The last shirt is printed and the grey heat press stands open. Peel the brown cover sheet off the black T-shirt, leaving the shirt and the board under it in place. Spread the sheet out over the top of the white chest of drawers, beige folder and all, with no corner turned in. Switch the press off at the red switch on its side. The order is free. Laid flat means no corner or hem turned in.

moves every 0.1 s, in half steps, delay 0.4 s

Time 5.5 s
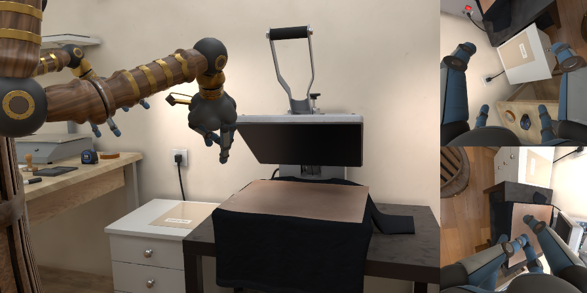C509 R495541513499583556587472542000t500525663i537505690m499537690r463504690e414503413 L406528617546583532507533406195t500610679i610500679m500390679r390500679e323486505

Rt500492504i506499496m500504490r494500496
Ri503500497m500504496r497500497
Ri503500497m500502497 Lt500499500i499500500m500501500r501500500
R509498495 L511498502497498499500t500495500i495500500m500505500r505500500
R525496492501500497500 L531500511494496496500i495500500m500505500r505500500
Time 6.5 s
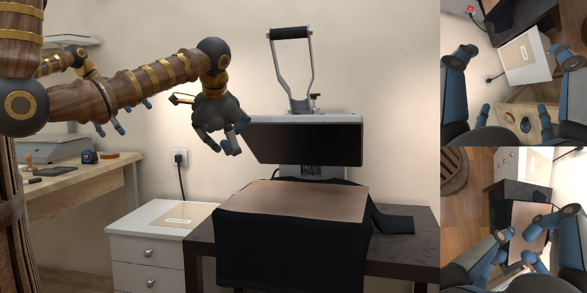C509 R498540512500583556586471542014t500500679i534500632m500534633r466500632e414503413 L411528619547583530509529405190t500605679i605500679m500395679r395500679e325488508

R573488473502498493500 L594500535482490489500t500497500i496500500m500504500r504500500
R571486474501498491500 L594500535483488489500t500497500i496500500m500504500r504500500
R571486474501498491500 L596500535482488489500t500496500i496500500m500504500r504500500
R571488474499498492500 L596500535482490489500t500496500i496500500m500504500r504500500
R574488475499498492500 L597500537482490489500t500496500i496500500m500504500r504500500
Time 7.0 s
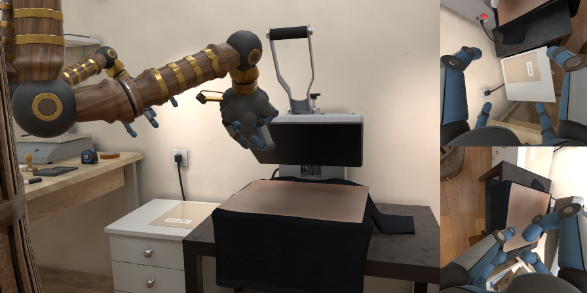C509 R519537506504581558582464544014t500500679i534500632m500534633r466500632e423505420 L437529629553582519520510403177t500600679i597500679m500403679r403500679e349501526

R574488475501498491500 L595500537483490489500t500497500i496500500m500504500r504500500
R571488474501496491500 L594500535483490489500t500497500i496500500m500504500r504500500
R571488474501498491500 L594500535482488489500t500497500i496500500m500504500r504500500
R572486476501498491500 L594500535482488489500t500496500i496500500m500504500r505500500
R573486473501498491500 L594500535483488489500t500496500i495500500m500505500r505500500
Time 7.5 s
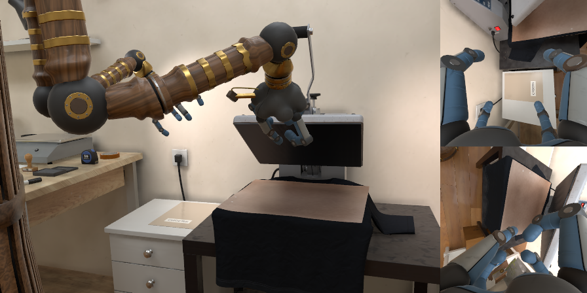C509 R539534500509580559578458546014t500500679i534500632m500534633r466500632e435505428 L465530639560579510530489405165t500593679i591500679m500409679r409500679e375505542

R573488473501498491500 L594502535483488489500t500496500i495500500m500505500r505500500
R571488474499498492500 L594502535482488489500t500497500i495500500m500505500r505500500
R572486476499498492500 L594500535482488489500t500497500i495500500m500505500r505500500
R572486476501498491500 L595500537483488489500t500496500i495500500m500505500r505500500e580464543
R571488474501498491500 L593502536483488489500t500496500i495500500m500505500r505500500
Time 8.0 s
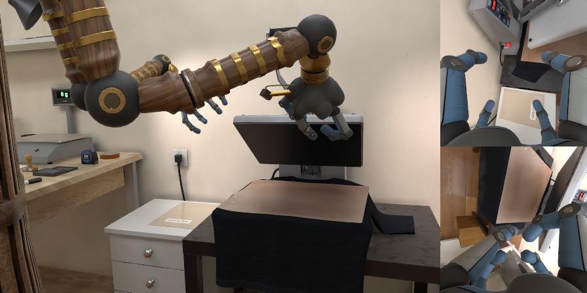C509 R560531493513579560574452547014t500500679i534500632m500534633r466500632e449503435 L492531650567574503538469413152t500588679i585500679m500415679r416500679e397502555

R562488477501498491500 L580500530486490490500t500496500i495500500m500505500r505500500
R545490483500500494500 L558500522489492493500t500496500i495500500m500505500r505500500
R524494490 L532498512494494496500t500496500i495500500m500505500r505500500
R506496494499500496500 Lt500496500i495500500m500505500r505500500
L496498499t500496500i495500500m500505500r505500500
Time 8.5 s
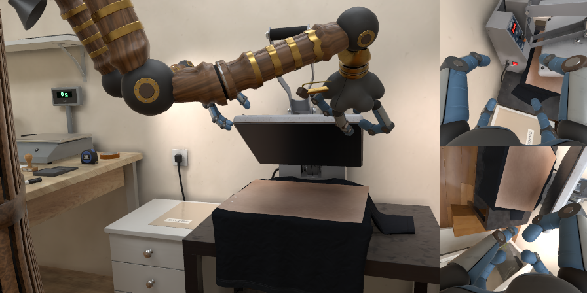C509 R580528487517577562568446549014t500500679i534500632m500534633r466500632e465498440 L519531660574567497542450424139t500582679i577500679m500423679r423500679e418492567

Lt500496500i495500500m500505500r505500500
Lt500495500i495500500m500505500r505500500
Lt500495500i495500500m500505500r505500500
L499500498t500495500i495500500m500505500r505500500
R499500498 L497502499t500495500i495500500m500505500r505500500
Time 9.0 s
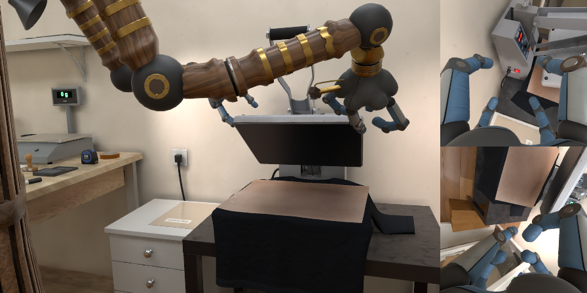C509 R585528485518577561566444550014t500500679i534500632m500534633r466500632e470496441 L526531662576565497543446427126t500575679i570500679m500430679r430500679e424488571

R497508499e506506506 L497508497t500495500i495500500m500505500r505500500e504506505
R497518499e506518506 L497518497t500495500i495500500m500505500r505500500e506518504
R497530499e508530504 L497528499t500495500i495500500m500505500r505500500e506530504
R499538498e507536502 L498538501t500495500i495500500m500505500r505500500e506536504
R499546498e504540501 L499546498t500495500i495500500m500505500r505500500e504538505
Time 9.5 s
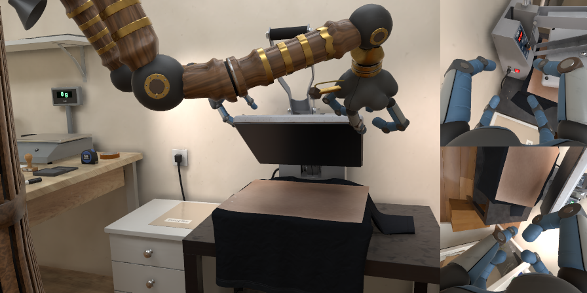C509 R585528485519577561567444550014t500500679i534500632m500534633r466500632e470496441 L526532663576565497543446427110t500567679i563500679m500437679r438500679e424488571

R499548498e504540501 L499548498t500495500i495500500m500505500r505500500e504538505
R497546497e505540502 L497544499t500495500i495500500m500505500r505500500e504538505
R497542497e505540502 L497540499t500494500i495500500m500505500r505500500e504538505
R497540499e505538502 L497538497t500494500i495500500m500505500r505500500e503538503
R497540499e505538502 L497538497t500494500i495500500m500505500r505500500e505536502
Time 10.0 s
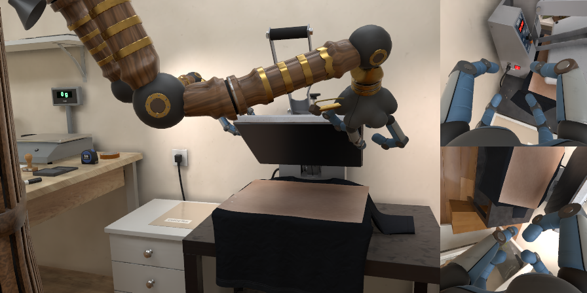C509 R585539485518577561567444550014t500500679i534500632m500534633r466500632e470505441 L526543662576565497543446427095t500560679i555500679m500445679r445500679e424497571

R497538499e505538502 L499536498t500494500i495500500m500505500r505500500e506536504
R497538499e507538502 L499538498t500494500i495500500m500505500r505500500e504536505
R499536498e507538502 L497538499t500494500i495500500m500505500r505500500e504536505
R499538498e507538502 L497538499t500494500i495500500m500505500r505500500e506536504
R497536499e505538502 L499536498t500495500i495500500m500505500r505500500e506536504
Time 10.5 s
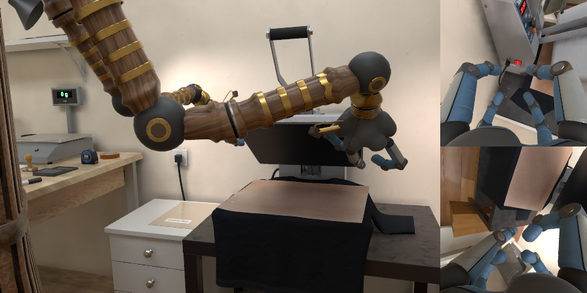C509 R585551485519577561567444550014t500500679i534500632m500534633r466500632e470516441 L525555662576565497543446427078t500550679i548500679m500452679r453500679e424508571

R497538499e505538502 L499536498t500495500i495500500m500505500r505500500e504536505
R497538499e505538502 L497538499t500495500i495500500m500505500r505500500e504536505
R499538498e505538502 L497538499t500495500i495500500m500505500r505500500e503538503
R499540498e507538502 L499538498t500495500i495500500m500505500r505500500e505538502
R497540499e505538502 L499538498t500495500i495500500m500505500r505500500e505538502
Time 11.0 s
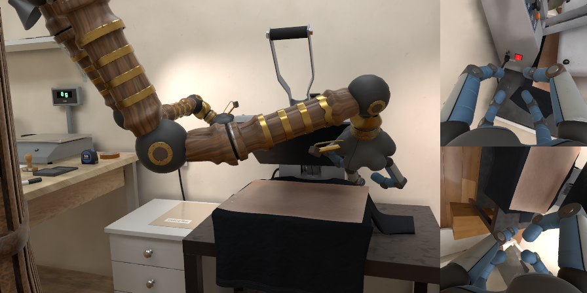C509 R585562485519577561567444550014t500500679i534500632m500534633r466500632e470527441 L526566662576565497543446427061t500541679i540500679m500460679r460500679e424520571

R497538499e505538502 L499538496t500495500i494500500m500506500r506500500e503538503
R497538499e505538502 L497538499t500495500i494500500m500506500r506500500e503538503
R499536498e507538502 L497536499t500495500i494500500m500506500r506500500e504538505
R499530498e507538502 L497530499t500495500i494500500m500506500r506500500e506538504
R499520498e508530504 L497520499t500495500i494500500m500506500r506500500e505530502
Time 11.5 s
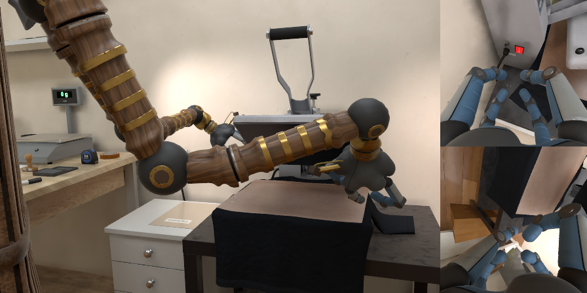C509 R585573485518577561567444550014t500500679i534500632m500534633r466500632e470539441 L526577662576565497543446427046t500533679i533500679m500467679r468500679e424531571

R497510499e507514502 L499508498t500495500i494500500m500506500r506500500e506514504
Lt500495500i494500500m500506500r506500500
Lt500494499i494500499m500506499r506500499
Lt500494499i493500499m500507499r507500499
Lt500495500i494500500m500506500r506500500
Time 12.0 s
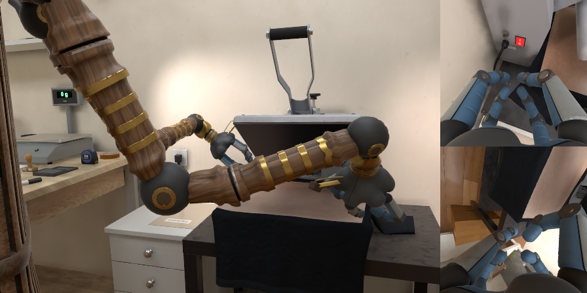C509 R585581485519577561567444550014t500500679i534500632m500534633r466500632e470549442 L525585663576565497543446427029t500524679i524500679m500476679r476500679e424542571

Lt500496501i495500500m500505500r505500500
Lt500496501i494500500m500506500r506500500
Lt500495500i494500500m500506500r506500500
Lt500494499i494500499m500506499r506500499
R503500509 L501498497t500493499i494500499m500507499r506500499
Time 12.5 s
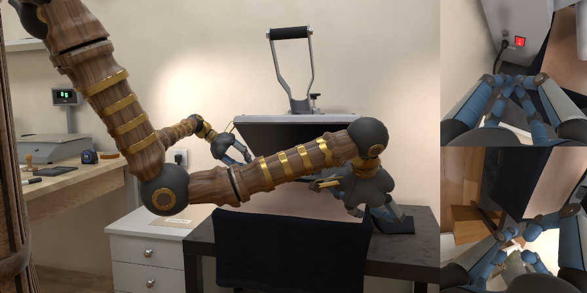C509 R585581485518577561567444550014t500500679i534500632m500534633r466500632e470550441 L526585662576565497543446427011t500516679i515500679m500485679r485500679e424542571

R509502527 L509500497t500496498i494500497m500507497r507500497
R517506551 L520502495t500494497i490500495m500510495r510500495
R526510576 L528502497499500498500t500493496i490500495m500511494r510500495
R529512592 L534504495m500510495r510500495
R532510593500502500500 L536504494
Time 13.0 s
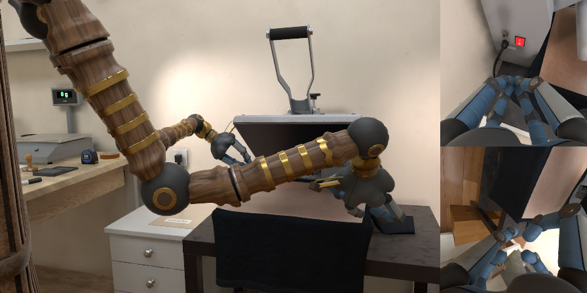C509 R586581487519577561567444550014t500500679i534500632m500534633r466500632e470549442 L526585662576565497543446427004t500512681i511500681m500488682r489500681e425542571

R532510593 L535504492i491500495r509500495
R532510593 L535502492t500494497m501509495
R530510595 L535502492r509501495
R532510593 L535504492i491501495
R529512585 L538502493m500509495
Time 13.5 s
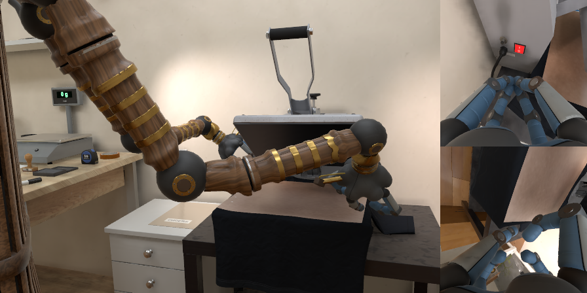C509 R594585509518577562567445549014t500500679i534500632m500534633r466500632e477545449 L535587661577564496542445428003t500512680i511500681m500489681r489500681e428539573

R525514574502502499500 L537504492
R520514559 L537504490i492501495m500508495r508500495
R515516544 L536502488
R507516527 L532502489t500494496
R502514512 L522500490
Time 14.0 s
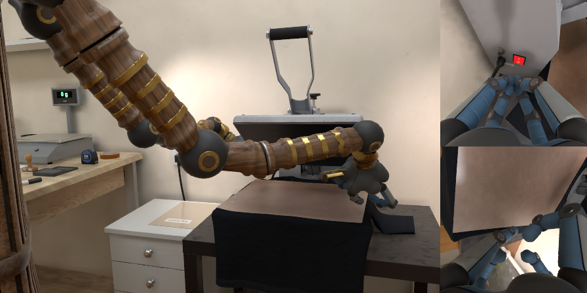C509 R603589534518577562567445549014t500500679i534500632m500534633r466500632e488535460 L546589660577564496542445428003t500512680i511501681m500489681r489501681e434535575

R499512503 L515496493t500495497r508500496
R499514498 L512498492t500495497i492500496
R499514496 L512496492
R497508497 L509496495m501508496
R497506499 L509498495t500486492i478501486m501523486r522500486
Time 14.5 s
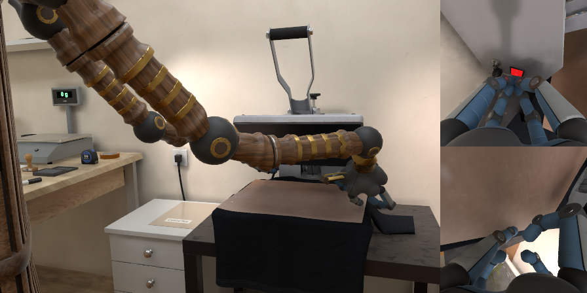C509 R606593543518576562568445549014t500500679i534500632m500534633r466500632e494529465 L554590658577564496542446427003t500512680i511501680m500489680r489500680e438531576

R499504498t500497502 Lt500477483i464501472m501537471r536500472
L506498498t500472478i457500463m500543462r542500463
R499502498t500495503 Lt500478484i465500472m500536471r535500472
Rt500494503 L503498497t500484488i473501480m500528479r527499480
Lt500491493i482501488m501519487r518499488
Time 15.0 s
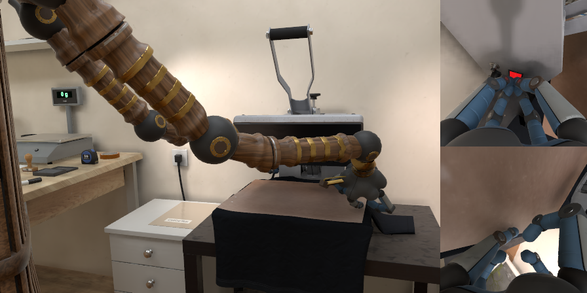C509 R606596544519576562567444549012t500503677i534500632m500534633r466500632e494529465 L556590657577564497542446428000t500509678i510500680m500489680r490499680e439531576

Rt500493503 L499498498t500497497i491501494m501510493r509500494
L496498499t500501500i496501498m502505497r503500498
R499502496t500493504 L491502499i496501498m502505497
Rt500493504 L489504499t500503501i501501500m502500500r499500500
Rt500492504 L496502499
Rt500492504 L505500496
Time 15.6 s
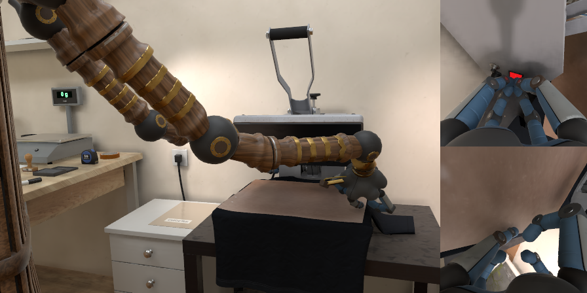C509 R606596544519576562567444548012t500502677i534500632m500534633r466500632e495528465 L556590657577564497542446428001t500510677i510500679m501489679r490499679e440530577

R499504496 L511500494t500501500
Rt500492505 L512498492
L513498494i498499500m501502499
R497504497t500491505 L511496494t500498496i488499491m501512490r511501491
Lt500489490i473500478m501527478r526501479
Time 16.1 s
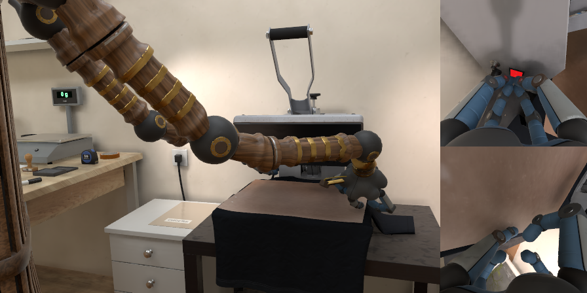C509 R606595544519576562567444548013t500501678i534500632m500534633r466500632e495528465 L555591658577564497542446428006t500513678i513501680m502487680r488499680e439531577

Rt500490504 Lt500481483i464500466m501536466r535501467
R497506497 Lt500485488i469499473m500531473r530500474
Lt500491493i477500482m500522482r522500483
Rt500489505 Lt500497497i485500489m499514489r514500490
Lt500503501i493501495m499506495r505500496
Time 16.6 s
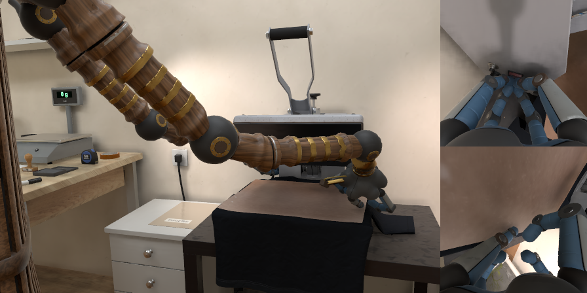C509 R606595544519576562567444548013t500502678i534500632m500534633r466500632e495528465 L557592657577564496542446427000t500510673i511501677m502490676r491499676e440530577

Lt500509504i502500501m499498501r496500502
Rt500490506 L502494495i503500502m499497502
Lt500500499i490500493m499510493r510501494
Lt500490493i474500480m499526480r525501481
Rt500489505 Lt500484488i467500471m499533471r533500471
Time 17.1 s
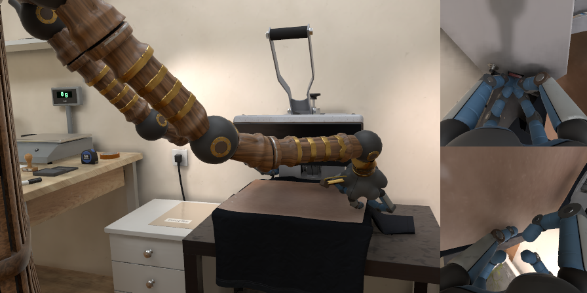C509 R606595544519576562567444548015t500500678i534500632m500534633r466500632e495528465 L557592657577564496542446428002t500510672i512501676m502489675r490499675e440530577

Lt500487491i471500476m499528476r528500476
Lt500487492i471500478m499528479r528500478
R497504497 L496498499t500515506i506499501m499493502r493500502
R497500497t500488505 L484498503t500506502i493499494m499506495r506500494
R500496494 L465494508t500498498i482499486m499517487r517500486
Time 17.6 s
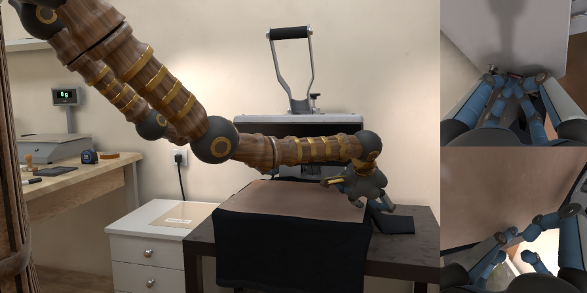C509 R606595544519576562567444548014t500501678i534500632m500534633r466500632e495528465 L558591657577564496542446427000t500509669i510501674m502491673r491499673e440530577

R509492490 L439486512t500488493i476499482m499523483r523500482
R520492485t500492504 L418478513t500490494i479498485m499520485r520499485
R532496481t500495503 L405472511t500504500i497498495m499502496r502499496
R532502481t500497502 L400470498499504498500t500523506i523498505m499476505r476499505
R517508488t500501500 L402478474499508498500t500525507i535497507m499465508r466499507
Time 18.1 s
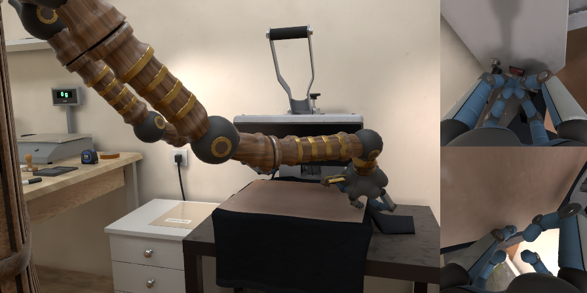C509 R607594543519576562567444548018t500496680i534500632m500534633r466500632e495528465 L553591658577564497542446427004t500514671i510503672m501491671r491501671e438531576

R501510497t500503499 L409486451499510498500t500524506i532498508m499468508r468499508
R489504504t500507497 L419494430499512498500
R480498509t500506497 L424500420499514498500
R479498512t500505497 L427504417497516499500t500501500i501500500m500499500r498500500
R479498513t500503498 L429508416497516499500
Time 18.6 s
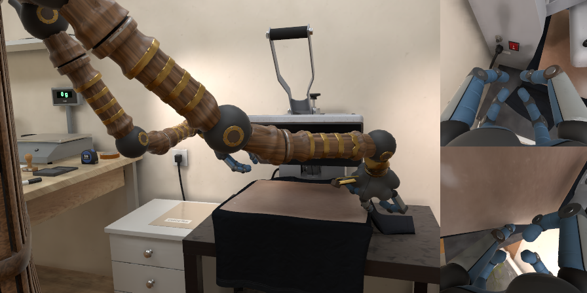C509 R613595540518576562568445549022t500493683i534500632m500534633r466500632e502523464 L527584657577564495540446426051t500536677i534500677m501466677r467500677e425543569

R477500514 L431512416497516499500
R474500515 L437520414497516497500
R472500516t500498501 L443532414497518497500
R472500518t500497502 L447540412499518498500
R474498517t500496502 L453542410499516498500
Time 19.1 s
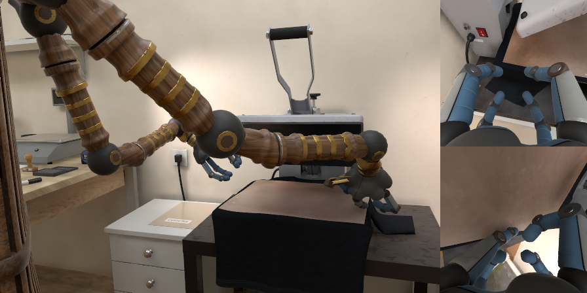C509 R609596543519576562567444549013t500502678i534500632m500534633r466500632e498525465 L507585635576563486530446422070t500545679i545500679m500455679r456500679e405553556

R475500515t500496502 L460538414497512499500
R474500517t500496502 L470526432
R474500517t500495503 L482514453
R474502515 L492506477
R475500515t500495503
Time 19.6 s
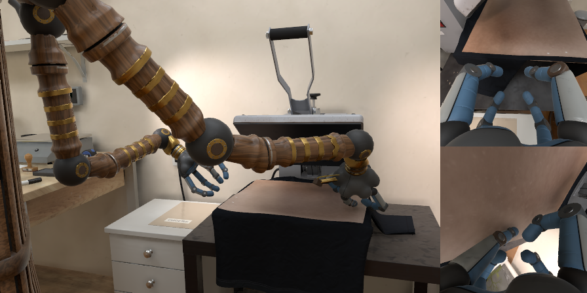C509 R602596548519576562567444549012t500502677i534500632m500534633r466500632e492530466 L493594611574562475518445419070t500545679i545500679m500455679r456500679e382558545

R481500513
R488502508t500494503
R492502503 L497498499
hold
Rt500494503
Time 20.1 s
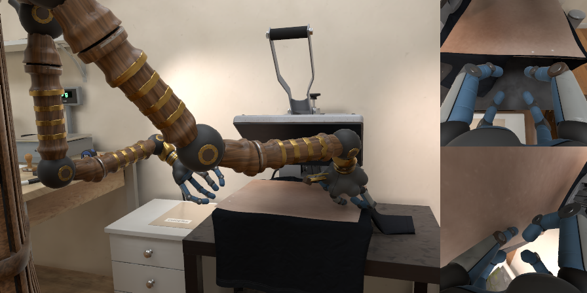C509 R595595553519576562567444548013t500501678i534500632m500534633r466500632e487533467 L490597603574561473517444419070t500545679i545500679m500455679r456500679e372559540

Rt500493503
hold
Rt500493504
L499498496
hold
hold
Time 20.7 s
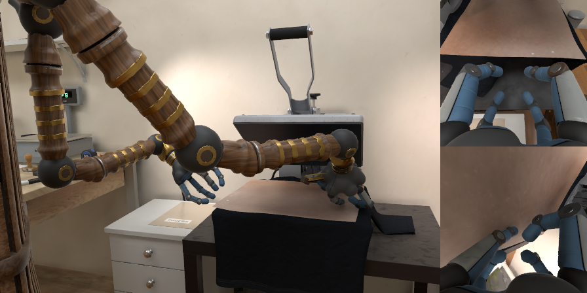C509 R594595554519576562567444548014t500501678i534500632m500534633r466500632e486534467 L489597603574561473517444419070t500545679i545500679m500455679r456500679e373559540

hold
R501498497t500493504
R508492493t500492504
R523490480
R540492463
R550496455t500497501
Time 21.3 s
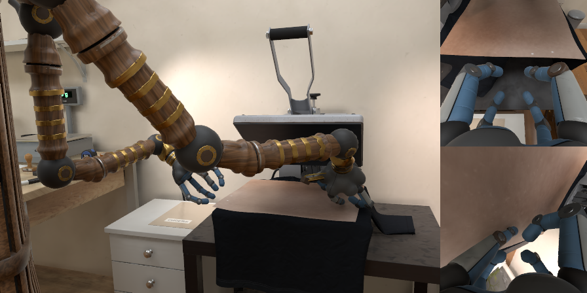C509 R594595554519576562567444548014t500501678i534500632m500534633r466500632e486534467 L489597603574561473517444419070t500545679i545500679m500455679r456500679e372559540

R552498455t500499500
R545502459t500501499
R533506468t500501499
R515508482t500501499
R499510496t500501500
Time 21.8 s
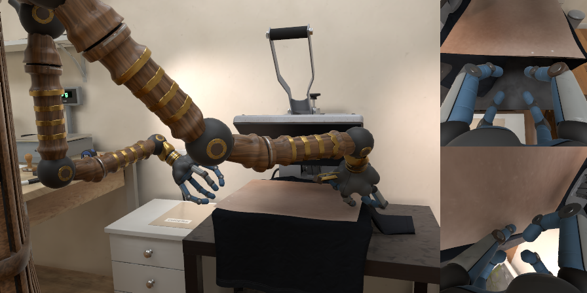C509 R604594547518576562567444548019t500495681i534500632m500534633r466500632e492530466 L489597603574561473517444419070t500545679i545500679m500455679r456500679e372559540

R489506506t500501500
R484502510
R481502513
R477502514t500496502e486506513
R475502515t500495503
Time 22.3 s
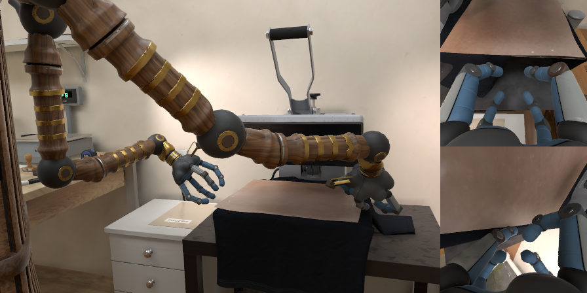C509 R609596541518576562567444548014t500501678i534500632m500534633r465500632e499525464 L489597603574561473517444419070t500545679i545500679m500455679r456500679e372559540

R474502515t500494504
R474500515t500493504
R474502517t500493504
R474504517t500492504
R476502517
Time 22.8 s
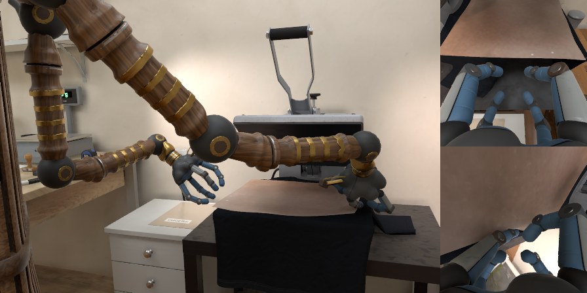C509 R605596545519576562567444548012t500503677i534500632m500534633r465500632e494528466 L489597603574561473517444419070t500545679i545500679m500455679r456500679e372559540

R479504513t500491504
R482504510
Rt500491505
Rt500491505
Rt500490505
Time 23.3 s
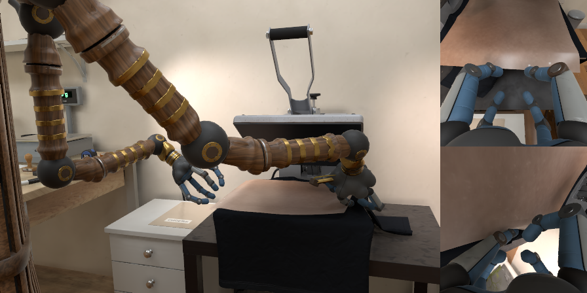C509 R599596549519576562567444548013t500502678i534500632m500534633r466500632e490531467 L489597603574561473517444419070t500545679i545500679m500455679r456500679e372559540

hold
Rt500489505
hold
Rt500489506
hold
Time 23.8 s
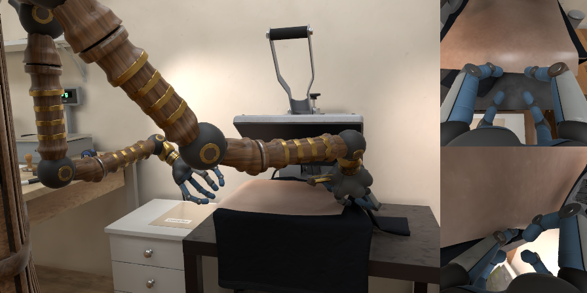C509 R598595550519576562567444548013t500502678i534500632m500534633r465500632e488532467 L489597603574561473517444419070t500545679i545500679m500455679r456500679e372559540

R494506500
hold
Rt500488505
hold
hold
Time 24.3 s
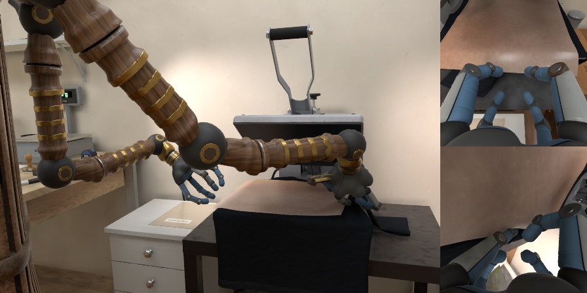C509 R598595550519576562567444548014t500501678i534500632m500534633r465500632e488532467 L489597603574561473517444419070t500545679i545500679m500455679r456500679e372559540

Rt500488506
hold
Rt500487506
hold
hold
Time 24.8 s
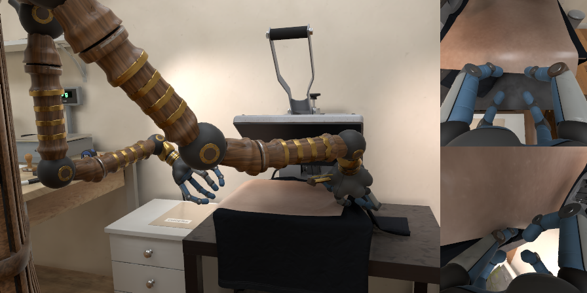C509 R598595550519576562567444548014t500501678i534500632m500534633r465500632e488532467 L489597603574561473517444419070t500545679i545500679m500455679r456500679e372559540

L513500494t500502500i502500500m500498500r498500500
Rt500488506 L528504488500502500500t500503500i503500500m500497500r497500500
Rt500489506 L545508483500506500500r497500500
L554512478502508499500
L550508479
Rt500489506 L537502483
L526496489500500500500
